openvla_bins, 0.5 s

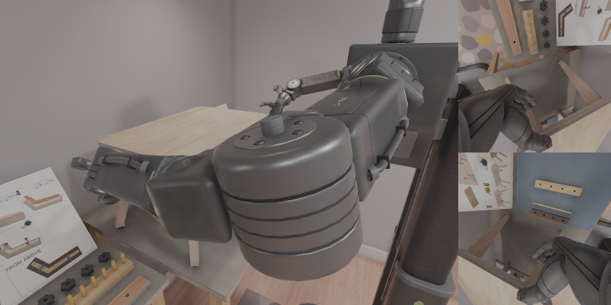R 146 -180 1110, -86 20 -46, -1 91 42, 57, tips 13 5 104, 17 74 105, 3 74 105, -11 74 103, -23 75 92. L -191 50 574, 0 -40 92, 2 -92 -40, 56, tips 12 -5 104, 18 -74 105, 3 -74 105, -11 -74 102, -23 -76 91. Base. Camera 605, -1 -92 -39

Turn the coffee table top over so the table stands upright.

130 127 127 128 128 128 180 128 128 128 128 128 128 128 128 128 128 128 128 128 128 128 129 128 126 128 128 128 177 128 128 128 128 128 128 128 128 128 128 128 128 128 128 128 128 128 128
